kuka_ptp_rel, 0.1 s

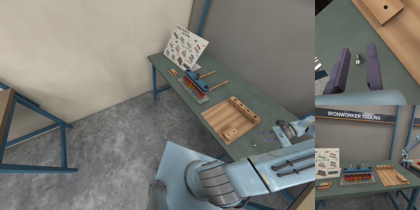R joints 54 53 10 89 -20 100 -11, 401 -287 92, -27 70 -66, 93 36 0, 26. Torso joints 582. Camera 5 210 700, 51 20 -84, 36 -93 0

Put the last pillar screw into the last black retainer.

PTP_REL {A1 0.38, A2 1.65, A3 -0.28, A4 -1.00, A5 -1.11, A6 0.14, A7 -1.36}
